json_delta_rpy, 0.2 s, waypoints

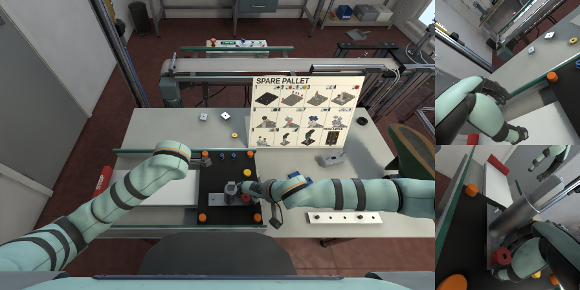R 294 -95 88, 1 6 -100, 57 82 5, 28, tips 13 18 105, 20 58 105, 6 59 105. L 371 120 190, 0 0 -100, -94 -35 0, 52, tips 12 -7 104, 17 -72 105, 3 -72 105. Base. Head 0 54. Camera 75 -1 718, 57 0 -82, 0 -100 0

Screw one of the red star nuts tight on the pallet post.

{"right": {"position": {"x": 0.5, "y": -0.2, "z": 1.0}, "rotation": {"roll": 0.6, "pitch": 0.7, "yaw": 1.3}, "grip": 0.15, "thumb": {"thumb_x": 0.0, "thumb_y": 0.7, "thumb_z": -0.5}, "index": {"index_x": 0.0, "index_y": -2.9, "index_z": -0.5}, "middle": {"middle_x": 0.0, "middle_y": -2.2, "middle_z": -0.1}}, "left": {"position": {"x": 0.0, "y": 0.1, "z": 0.2}, "thumb": {"thumb_x": 0.0, "thumb_y": -0.3, "thumb_z": 0.0}, "index": {"index_x": 0.0, "index_y": -0.1, "index_z": 0.0}, "middle": {"middle_x": 0.1, "middle_y": -0.7, "middle_z": -0.1}}, "base": {"forward": 0.0, "left": -0.1, "turn_left": 0.0}}
